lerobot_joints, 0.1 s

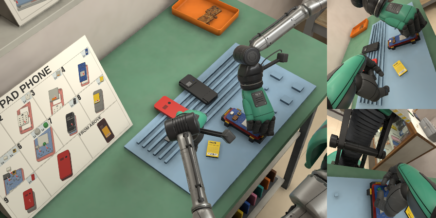R joints 87 25 -105 97 120 -68 -89, 321 9 33, 0 -1 -100, -87 50 0, 5, tips 18 33 106, 18 61 108, 6 43 74, -10 40 66, -21 39 59. L joints 29 67 -33 120 86 -62 -28, 407 193 90, -1 0 -100, -42 91 0, 14, tips 15 -26 124, 15 -68 125, 6 -43 74, -10 -40 66, -22 -39 59. Torso joints 300. Base. Camera -29 835 1180, 41 -48 -78, -77 -64 -1
{"right_j1.pos": 87.1, "right_j2.pos": 25.3, "right_j3.pos": -105.3, "right_j4.pos": 96.9, "right_j5.pos": 120.0, "right_j6.pos": -68.5, "right_j7.pos": -89.4, "right_grip.pos": 5, "right_thumb_x.pos": 17.7, "right_thumb_y.pos": 32.6, "right_thumb_z.pos": 105.8, "right_index_x.pos": 17.9, "right_index_y.pos": 61.3, "right_index_z.pos": 107.8, "right_middle_x.pos": 6.2, "right_middle_y.pos": 43.4, "right_middle_z.pos": 73.9, "right_ring_x.pos": -9.7, "right_ring_y.pos": 40.1, "right_ring_z.pos": 65.6, "right_little_x.pos": -21.3, "right_little_y.pos": 39.1, "right_little_z.pos": 59.5, "left_j1.pos": 29.5, "left_j2.pos": 67.0, "left_j3.pos": -33.2, "left_j4.pos": 119.5, "left_j5.pos": 86.2, "left_j6.pos": -62.1, "left_j7.pos": -28.4, "left_grip.pos": 15, "left_thumb_x.pos": 14.8, "left_thumb_y.pos": -26.1, "left_thumb_z.pos": 124.5, "left_index_x.pos": 15.0, "left_index_y.pos": -67.6, "left_index_z.pos": 125.5, "left_middle_x.pos": 6.1, "left_middle_y.pos": -43.3, "left_middle_z.pos": 74.3, "left_ring_x.pos": -10.1, "left_ring_y.pos": -40.5, "left_ring_z.pos": 65.5, "left_little_x.pos": -21.7, "left_little_y.pos": -39.2, "left_little_z.pos": 59.2, "t1.pos": 300.0, "forward.pos": 0.0, "left.pos": 0.0, "turn_left.pos": 0.0}

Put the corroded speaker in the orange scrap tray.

{"right_j1.pos": 89.8, "right_j2.pos": 25.7, "right_j3.pos": -104.9, "right_j4.pos": 98.1, "right_j5.pos": 121.9, "right_j6.pos": -69.3, "right_j7.pos": -89.1, "right_grip.pos": 5, "right_thumb_x.pos": 17.8, "right_thumb_y.pos": 32.3, "right_thumb_z.pos": 105.9, "right_index_x.pos": 17.8, "right_index_y.pos": 60.5, "right_index_z.pos": 107.7, "right_middle_x.pos": 6.0, "right_middle_y.pos": 43.6, "right_middle_z.pos": 74.4, "right_ring_x.pos": -9.7, "right_ring_y.pos": 39.8, "right_ring_z.pos": 65.7, "right_little_x.pos": -21.1, "right_little_y.pos": 39.1, "right_little_z.pos": 59.5, "left_j1.pos": 29.5, "left_j2.pos": 67.0, "left_j3.pos": -33.1, "left_j4.pos": 119.6, "left_j5.pos": 86.3, "left_j6.pos": -62.1, "left_j7.pos": -28.3, "left_grip.pos": 15, "left_thumb_x.pos": 14.9, "left_thumb_y.pos": -26.2, "left_thumb_z.pos": 124.8, "left_index_x.pos": 14.8, "left_index_y.pos": -67.5, "left_index_z.pos": 125.4, "left_middle_x.pos": 6.0, "left_middle_y.pos": -43.3, "left_middle_z.pos": 74.4, "left_ring_x.pos": -10.1, "left_ring_y.pos": -40.5, "left_ring_z.pos": 65.2, "left_little_x.pos": -21.4, "left_little_y.pos": -39.2, "left_little_z.pos": 59.2, "t1.pos": 299.2, "forward.pos": -0.1, "left.pos": -0.1, "turn_left.pos": 0.0}
